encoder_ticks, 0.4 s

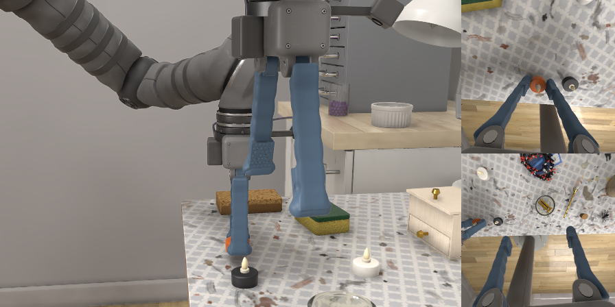R joints 77 17 -78 97 121 -123 97, 492 -1 190, 0 0 -100, 40 -92 0, 124. L joints 30 46 -47 117 97 -125 106, 418 243 33, 0 0 -100, 18 -98 0, 35. Camera 517 -479 321, -15 97 -21, 99 15 0
2923,2236,1161,3147,3428,644,3156,124,2389,2567,1519,3378,3152,623,3257,35

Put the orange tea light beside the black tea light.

2924,2236,1160,3147,3428,644,3156,124,2369,2565,1530,3365,3128,647,3224,33
